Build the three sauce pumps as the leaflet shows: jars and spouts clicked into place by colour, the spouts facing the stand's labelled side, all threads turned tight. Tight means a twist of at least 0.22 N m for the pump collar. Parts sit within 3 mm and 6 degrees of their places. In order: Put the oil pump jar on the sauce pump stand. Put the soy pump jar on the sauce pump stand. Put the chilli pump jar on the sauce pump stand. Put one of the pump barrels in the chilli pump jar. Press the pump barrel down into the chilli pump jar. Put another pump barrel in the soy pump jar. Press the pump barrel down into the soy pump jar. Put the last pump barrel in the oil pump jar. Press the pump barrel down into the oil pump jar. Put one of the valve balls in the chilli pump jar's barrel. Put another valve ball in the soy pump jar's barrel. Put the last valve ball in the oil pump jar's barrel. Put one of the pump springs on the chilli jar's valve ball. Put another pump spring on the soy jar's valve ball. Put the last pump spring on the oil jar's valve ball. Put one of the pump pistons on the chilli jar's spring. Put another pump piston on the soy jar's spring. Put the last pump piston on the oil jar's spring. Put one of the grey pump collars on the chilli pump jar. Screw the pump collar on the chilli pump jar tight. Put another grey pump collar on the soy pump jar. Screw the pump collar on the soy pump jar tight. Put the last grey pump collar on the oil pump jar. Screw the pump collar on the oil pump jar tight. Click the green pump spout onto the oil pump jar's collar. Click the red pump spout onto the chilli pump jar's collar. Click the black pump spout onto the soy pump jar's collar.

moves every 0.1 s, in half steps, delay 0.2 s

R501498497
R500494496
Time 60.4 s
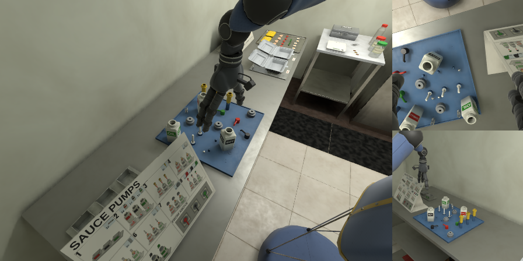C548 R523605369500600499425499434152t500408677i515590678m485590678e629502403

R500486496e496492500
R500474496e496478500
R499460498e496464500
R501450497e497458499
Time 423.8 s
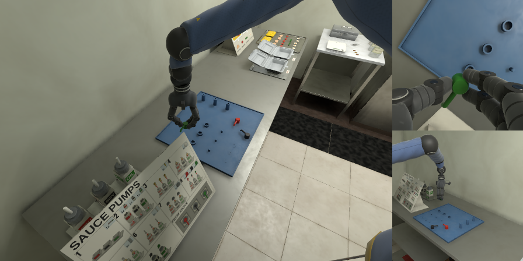C548 R484645391501600501597499523012t500482675i515517678m485518678e581514403

R420462409503416500500
R417460407501418498500
R415460403501422498500
R413462404501426498500
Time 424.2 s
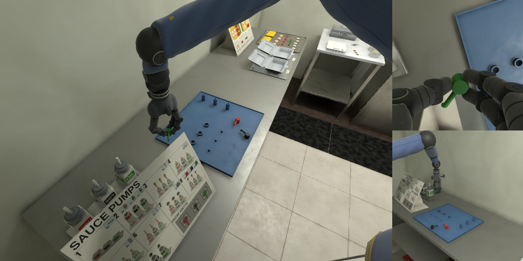C548 R467638374501600503567498574012t500482675i515517678m485518678e563508391

R415464405501432498500e417470409
R419466411501442498500
R431472421502456501500
R445482436500468500500
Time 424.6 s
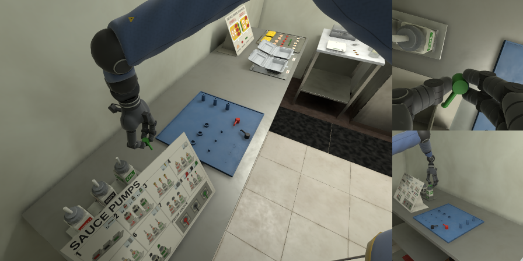C548 R449630354501600504522496597012t500482675i515517678m485518678e546501372

R462490456500478500500
R476498471500488500500
R490500486
hold
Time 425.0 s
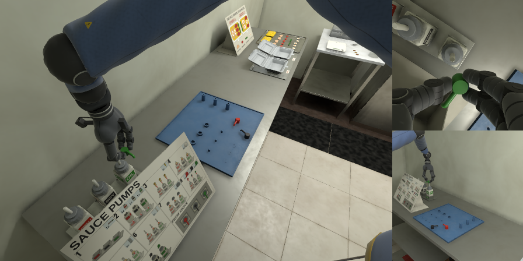C548 R438627343501600505500495600012t500482675i515517678m485518678e538500362

hold
R501498496502498501500
hold
R493500495
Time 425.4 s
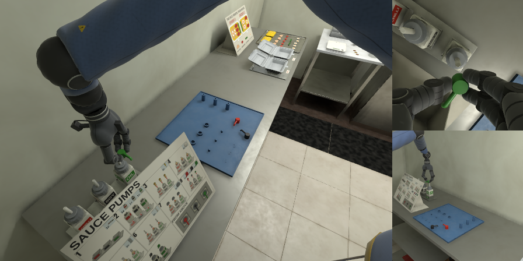C548 R438628342500600504499496600012t500482675i515517678m485518678e538500362

R479500495
R470504494502498501500
R472506495
R485506497
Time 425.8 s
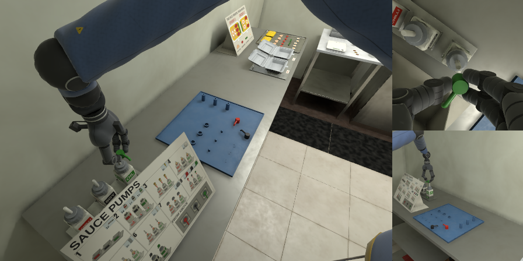C548 R435628341500600505499495600012t500482675i515517678m485518678e535502359

R495502497
R501502498
R501504498
R501506498
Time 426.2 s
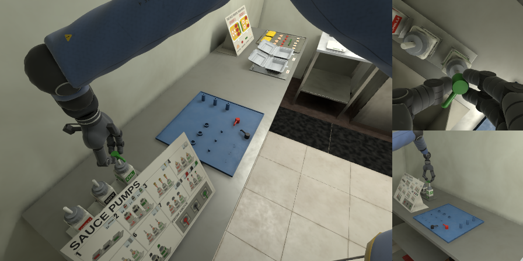C548 R432630341500600506498494600012t500482675i515517678m485518678e533503358

R501506496
R501504496
Rm500478490
hold
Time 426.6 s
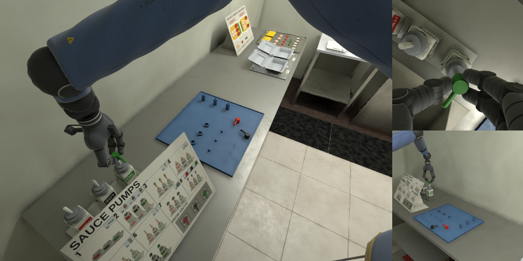C548 R432631341499600506498494600012t500482675i515517678m485518678e533504358

hold
hold
R502504497
R502510497
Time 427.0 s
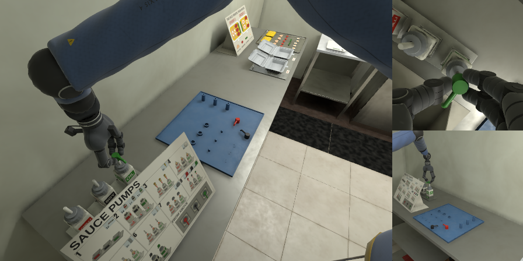C548 R432632341499600506498494600012t500482675i515517677m485517678e533504358

R500516497
R500516497
R502516497
R502518497
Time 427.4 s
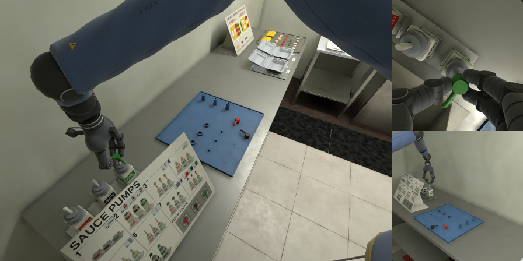C548 R431633341499600506498494600012t500482675i515516677m485517677e533505358

R501518498
Rm500480492
R503508500
R503498500
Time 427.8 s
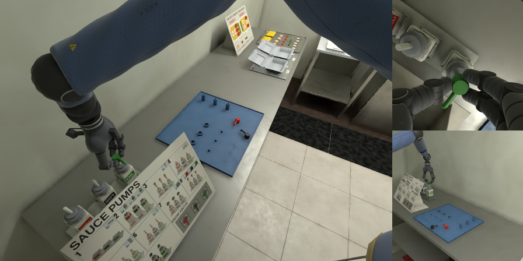C548 R431634341499600506498494600012t500482675i515516677m485517677e532506358

R501490498
R502480497
R503476495
R503478495
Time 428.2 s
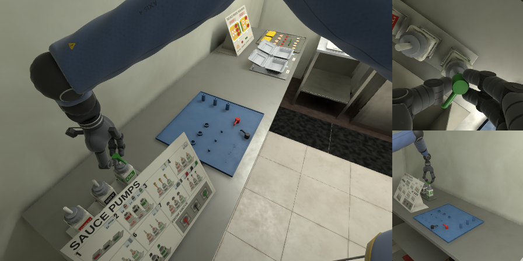C548 R431633341500600506498494600012t500482675i515517677m485518677e533505358

R502488497
R500492497
hold
hold
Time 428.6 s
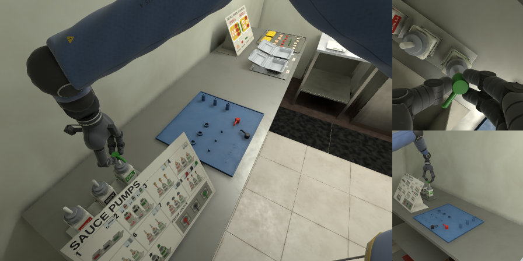C548 R432630341500600506498494600012t500482675i515517678m485518677e533503358

hold
R501500498t500520491i500483493m500483493
R501508498t500515494i500488495m500487495
R502514497t500511496i500491497m500490497
R501516496t500509497i500493498m500492498
Rt500507497i500494498m500493498
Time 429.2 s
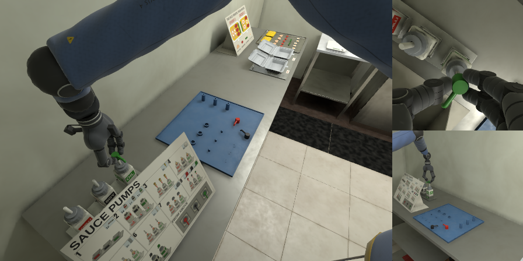C548 R432631341499600506498494600013t500482676i515517678m485518678e533504358

Rt500506498i500495498m500494498
R502500497t500505498m500495498
Ri500496499
Rt500504499i500497499m500497499
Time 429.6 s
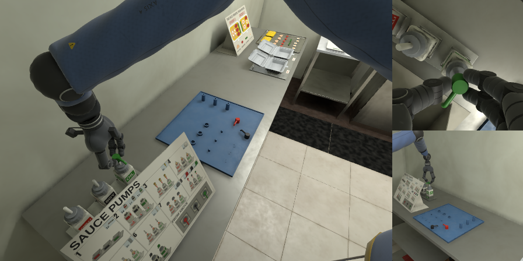C548 R432633341499600506498494600014t500481676i515517678m485518678e533505358

Rt500501500i500499500m500499500
Rt500499500i500501500m500501500
Rt500498500i500502500m500502500
Rt500497500i500503500m500503500
Rt500496500i500505500m500504500
Rt500494500i500507500m500506500
Rt500496500
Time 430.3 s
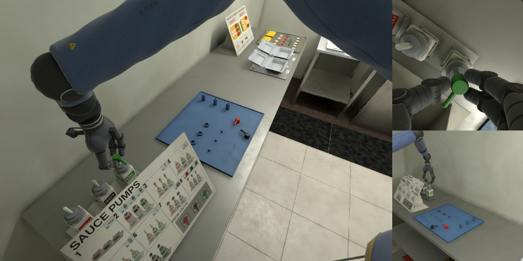C548 R432634341499600506498494600020t500478676i515520678m485521678e533505358

Ri500503500
Rt500499500m500501500
hold
hold
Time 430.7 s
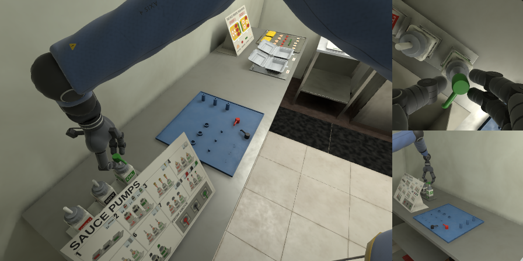C548 R432634341499600506498494600032t500472676i515527678m485526678e533505358

Rt500497500i500503500m500502500
hold
Rt500498500i500502500m500502500
hold
R501486498
R501470498
R506452502500502500500
R517440507500508500500
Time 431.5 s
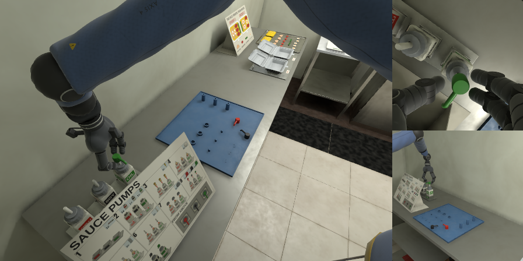C548 R432632341499600506498494600036t500470676i515528678m485528678e533504358

R539448525500516500500
R567478547500524500500
R590510564500532500500
R598524572499538502500
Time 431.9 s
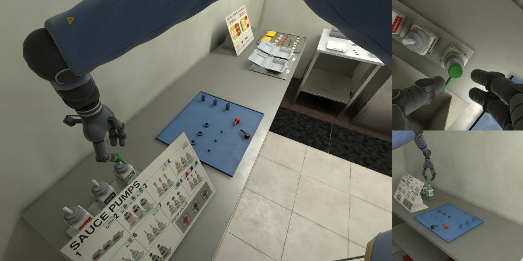C548 R437622345500600506506494600036t500470676i515528678m485528678e541498365

R601528572497544500500e578518587
R602530570497548500500
R601528569499550502500
R602530570500554500500
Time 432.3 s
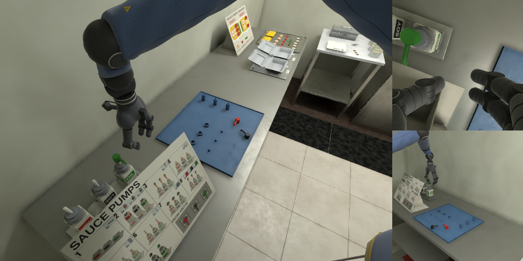C548 R457628360500600504534496594036t500470676i515528678m485528678e559501384

R601530572498558499500
R601530572497558500500
R601530572497558500500e593536563
R601530572500560500500e593534556
